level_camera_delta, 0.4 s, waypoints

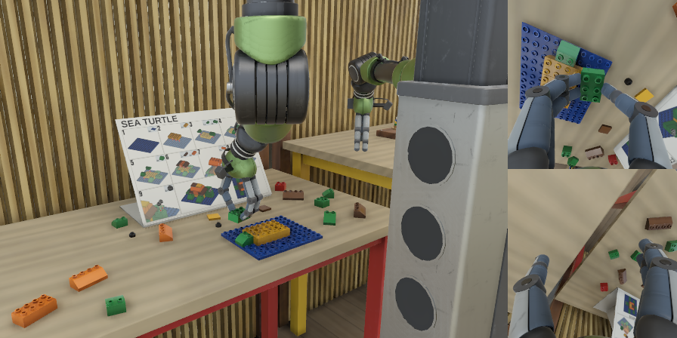R 329 272 1276, 0 100 0, -24 0 -97, 126, tips 0 -75 146, 12 74 147, -12 74 147. L -40 371 952, -2 100 0, -80 -1 61, 25, tips 0 20 144, 12 -22 146, -12 -22 146. Base. Camera 438, 0 27 96, 100 1 0

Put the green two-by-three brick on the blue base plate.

R500500500500500500500t500500500i500500500m500500500 L619504523500533499485t500469484i500529488m500527488 B500500500
